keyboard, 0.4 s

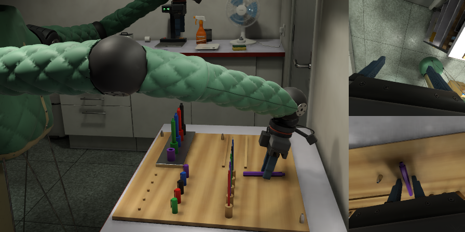R 240 529 988, -25 97 2, -9 0 -100, 27. L 18 235 1812, 0 100 0, -18 0 -98, 110. Base. Camera 555, -1 34 94, 100 4 0

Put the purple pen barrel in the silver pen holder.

R> d1 r8 x27
